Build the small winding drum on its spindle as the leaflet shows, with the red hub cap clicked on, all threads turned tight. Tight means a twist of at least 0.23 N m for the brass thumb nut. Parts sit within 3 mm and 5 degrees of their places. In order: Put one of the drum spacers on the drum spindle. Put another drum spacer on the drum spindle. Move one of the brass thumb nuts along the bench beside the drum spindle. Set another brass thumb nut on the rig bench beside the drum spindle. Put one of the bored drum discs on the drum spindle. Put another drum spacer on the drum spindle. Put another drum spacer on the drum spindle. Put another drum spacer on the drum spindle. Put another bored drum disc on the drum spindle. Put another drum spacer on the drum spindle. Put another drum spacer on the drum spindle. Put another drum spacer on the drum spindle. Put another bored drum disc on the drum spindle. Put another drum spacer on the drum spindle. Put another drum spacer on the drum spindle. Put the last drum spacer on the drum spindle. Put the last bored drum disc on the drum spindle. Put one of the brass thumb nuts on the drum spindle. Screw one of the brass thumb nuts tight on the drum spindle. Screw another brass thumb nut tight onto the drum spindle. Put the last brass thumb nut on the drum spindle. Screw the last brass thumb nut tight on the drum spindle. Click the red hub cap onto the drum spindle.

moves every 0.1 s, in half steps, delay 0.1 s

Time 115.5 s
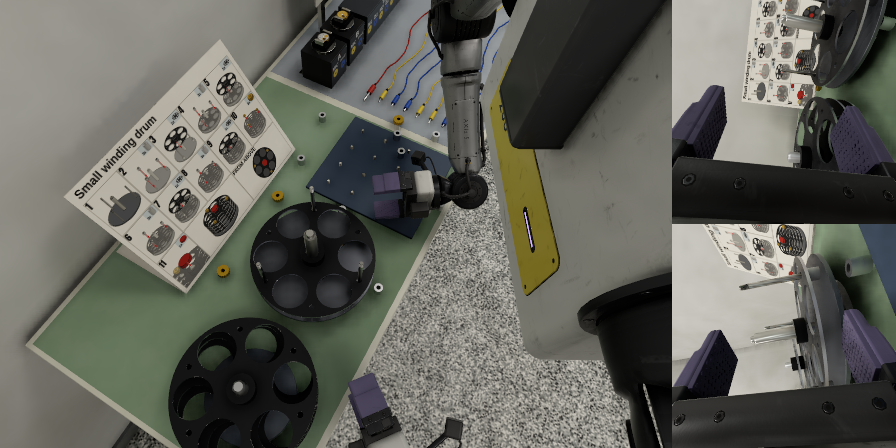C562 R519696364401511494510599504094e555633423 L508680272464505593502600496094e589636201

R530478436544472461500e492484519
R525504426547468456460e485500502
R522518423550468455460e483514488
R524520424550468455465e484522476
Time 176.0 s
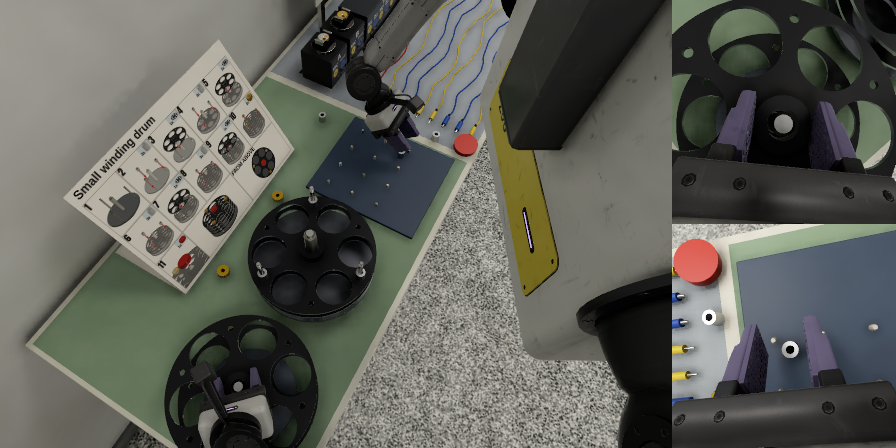C562 R540706405558574467451500413035e561609443 L459690275482571568596500527048e539647206

L520422550500506500500
L539452590500512500500e490514532
L551480619502514501500e493524555
L556490624502514501500e496526566
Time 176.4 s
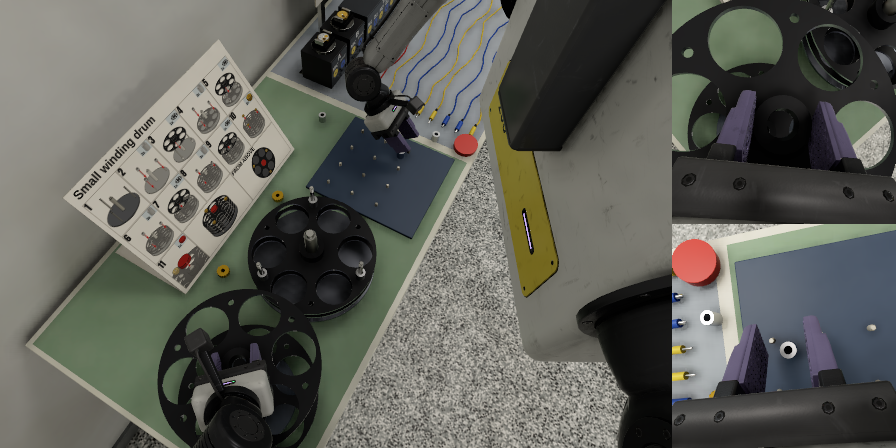C562 R540706405558574467451500413035e560609443 L463675284484571568597500523048e538647207

L554496622502514501500e498524575
L554496622500516500500e496522579
L554498624500516500500e495520582
L554496622500514500500e497516585
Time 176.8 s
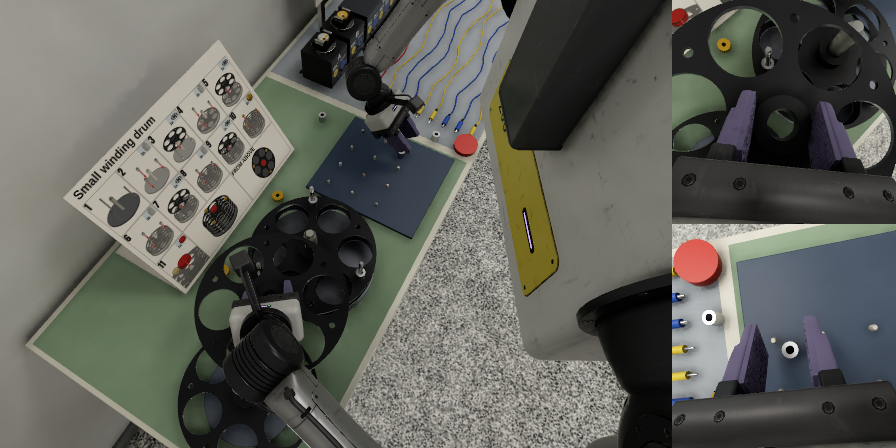C562 R540706405558574467451500413035e561609443 L474673309491571570599500513048e537652221

L550496614502514501500e498512581
L546496602502514501500e498506573
L532504573501510498500e498504554
L520508544e501502532
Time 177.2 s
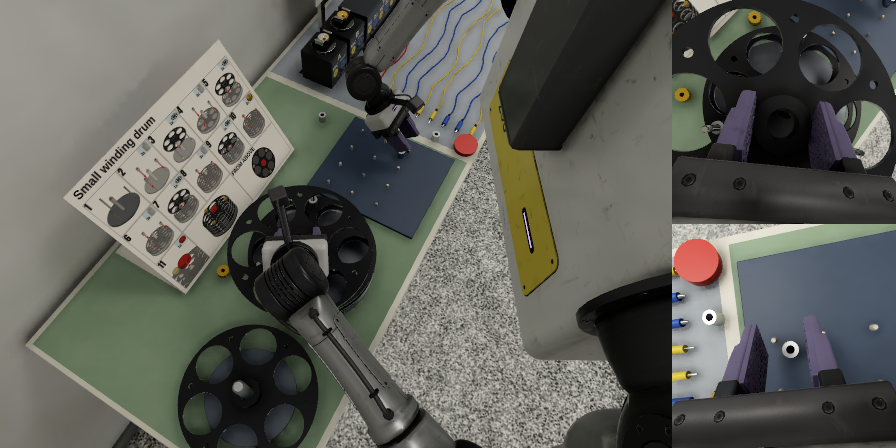C562 R540706405558574467451500413035e560609443 L485673333498571571600500502048e537655238

L510508516500502500500
L503502503
hold
hold
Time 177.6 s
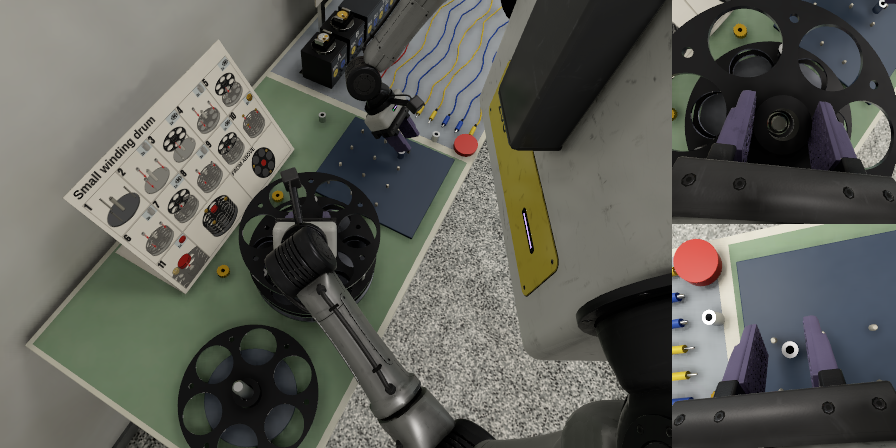C562 R540706405558574467451500413035e560609443 L487675339500571571600500500048e537655242

L500508500
L500518500
L500524500503500499500
L500522500
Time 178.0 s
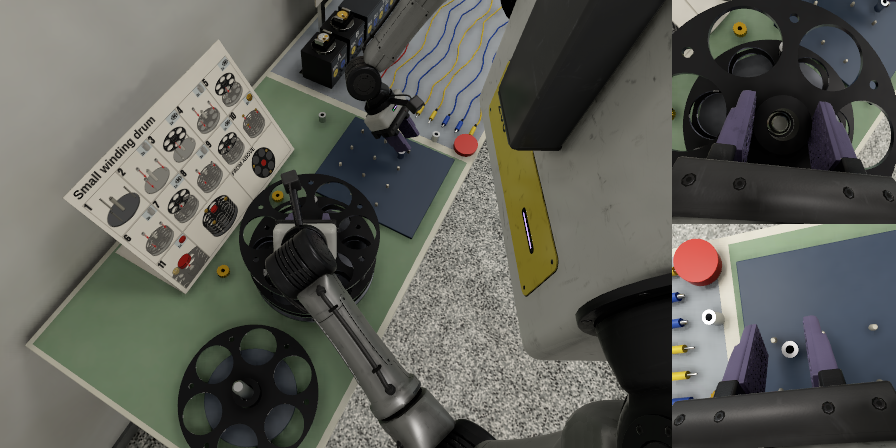C562 R540706405558574467451500413035e561609443 L487677339500571571600500500048e537655242

L498524499
L498528499
L500540500
L500548500
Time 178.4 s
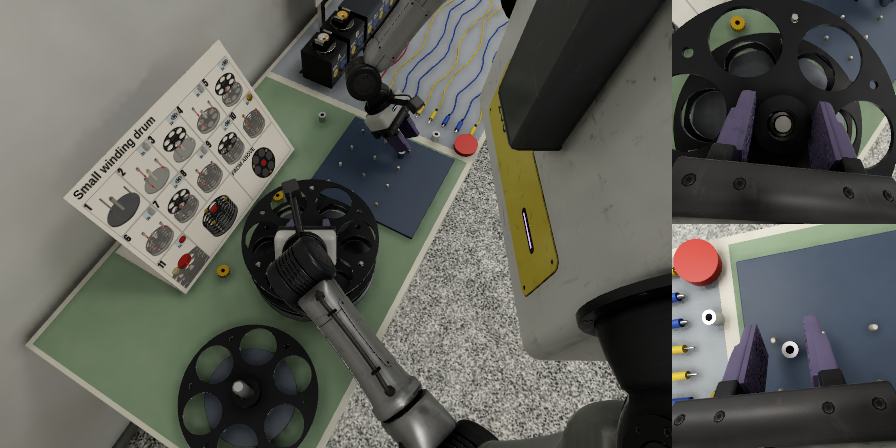C562 R540706405558574467451500413035e561609443 L487682339500570571600500500048e538655242

L500542500
L500530500499500502515
L500514500
hold
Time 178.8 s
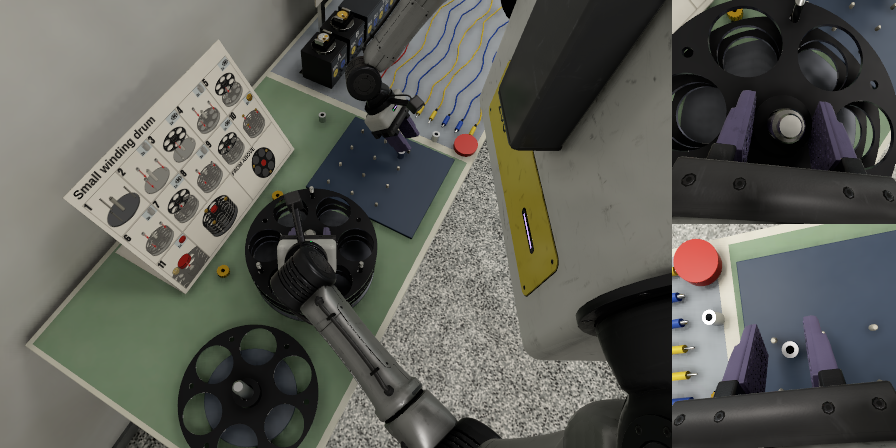C562 R540706405558574467451500413035e561609443 L487691339500570571600500500048e539656243

L501504498
hold
hold
hold
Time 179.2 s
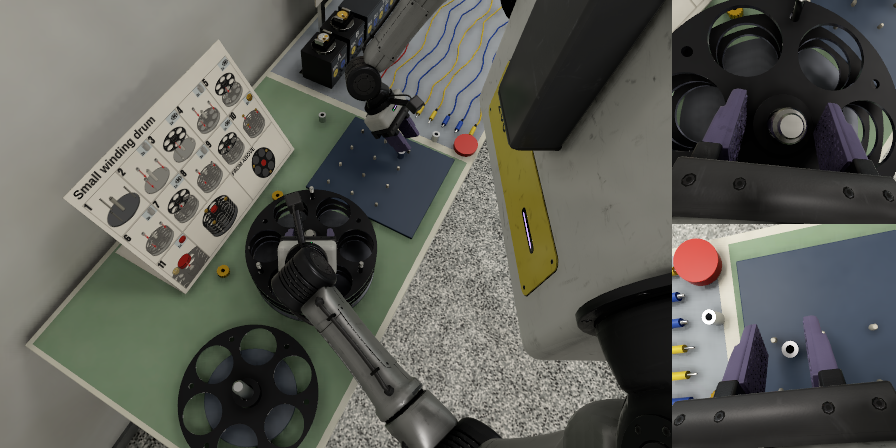C562 R540706405558574467451500413035e561609443 L487691339500570571600500500063e539656242

hold
R497522501 L499480483
R497544501498498499500 L497460461e499498464
R499554496 L479448433500498500500e491494443
R499546496500500500466 L458452414500496500500e481490433
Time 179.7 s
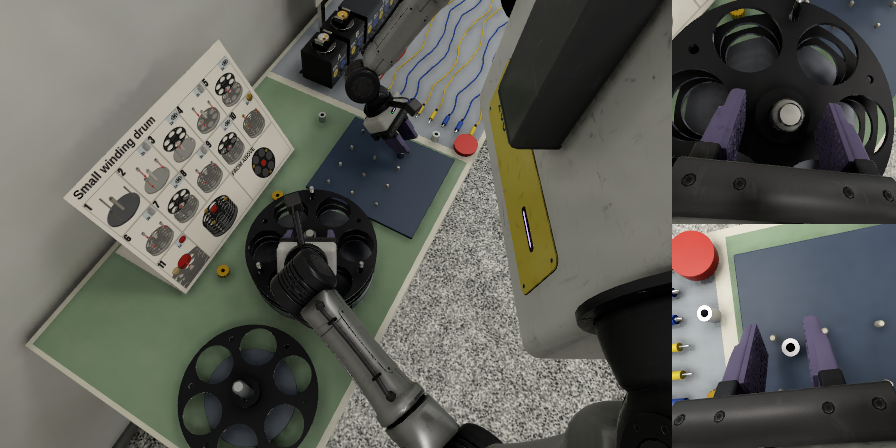C562 R540710406559574467451500413035e560613441 L487687336500570571600500500063e539655239

R498528499 L430474407500494500500e470486436
L414502406500492500500e463484443
L414522400501490498500
L426530393498490499500
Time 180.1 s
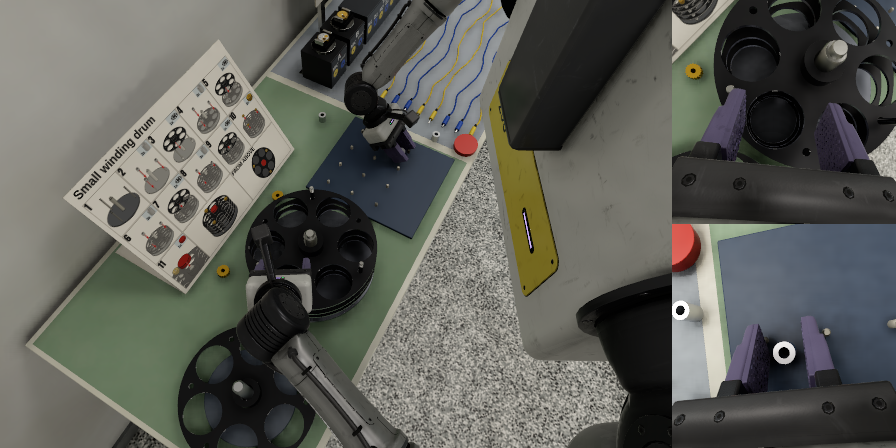C562 R540717405559574467451500413027e560618437 L475682317497570571600500504063e534653226

L444538384498490499500
L457544382500490500500
L472548382500490500500
L482548390500490500500
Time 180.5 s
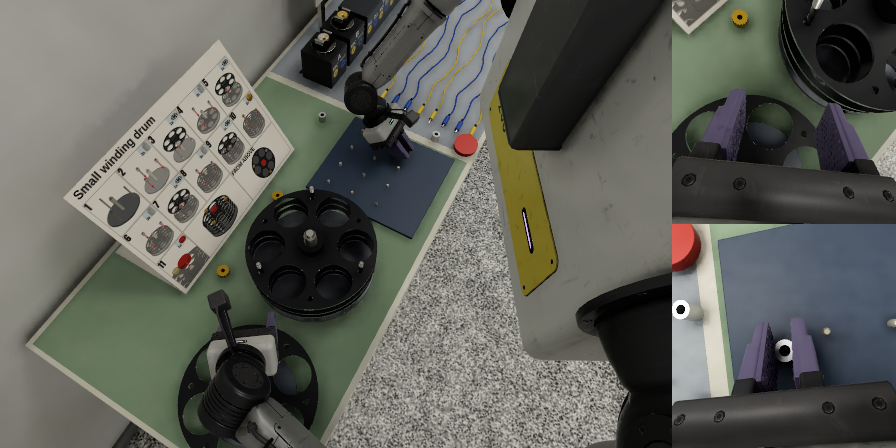C562 R540717405559574467451500413016e560618437 L462689294492571570599500511063e532649214

L489538415500492500500
L493524443
L496512472
hold
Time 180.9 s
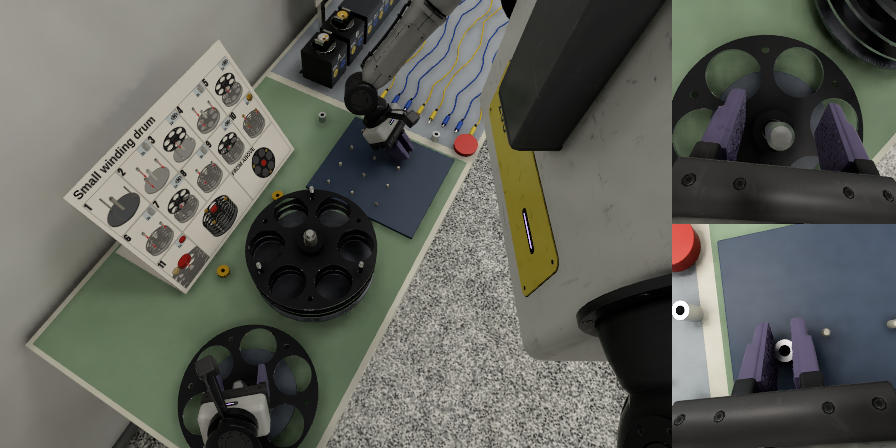C562 R540717405559574467451500413016e560618437 L459696277489570570599500516063e535647206

hold
hold
R498472499
R492444491
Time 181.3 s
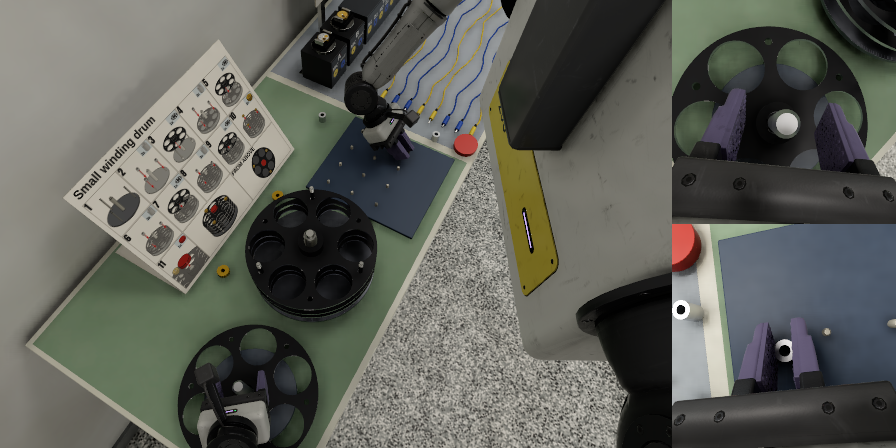C562 R540717405559574467451500413016e560618437 L459697275489570570599500516063e535646206

R468426469
R442424438
R422428415
R416432407
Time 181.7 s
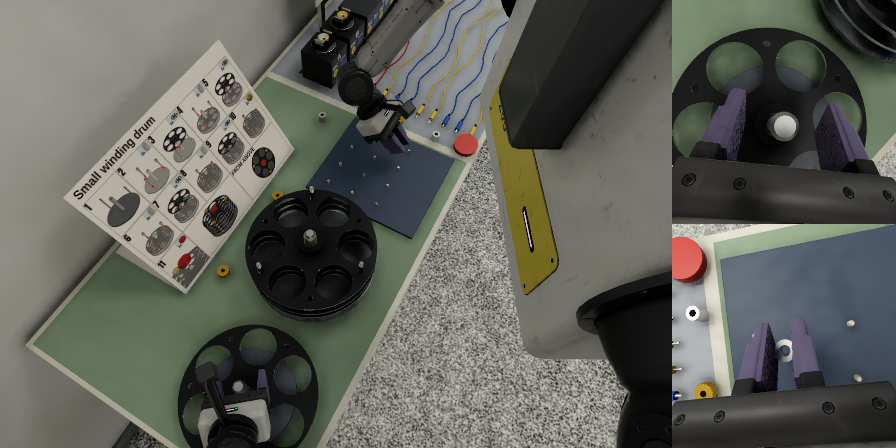C562 R534704399558574467451500413016e558612441 L459697275489570570599500516063e535647206

R414436406
R415438409
R414442406
R412448406
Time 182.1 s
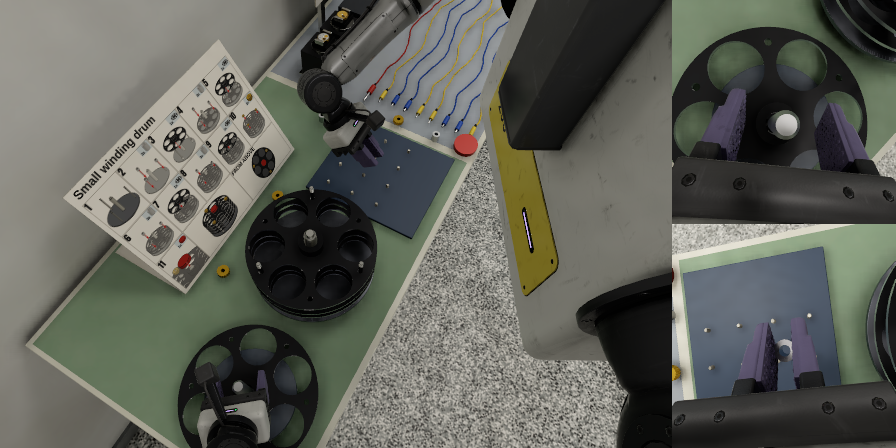C562 R516690381558574467451500413016e549618437 L459697275489571570599500516063e535647206

R409458402
R408466400
R408478398
R406488397
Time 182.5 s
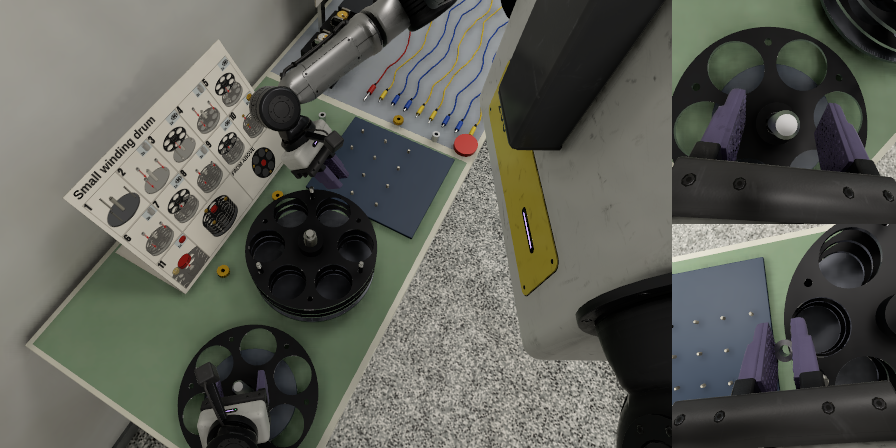C562 R498681361559574467451500413016e535629425 L459697275489571570599500516063e535647206

R406496397e400526412
R404500397e396510411
R407500402
R414502406
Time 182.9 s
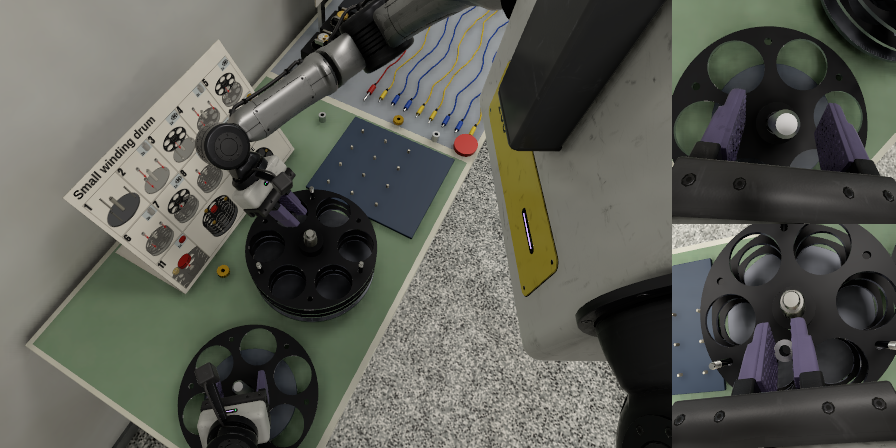C562 R479679340559574467451500413016e514635407 L459697275489571570599500516063e535647206

R435502425
R455502450
R477502478
hold
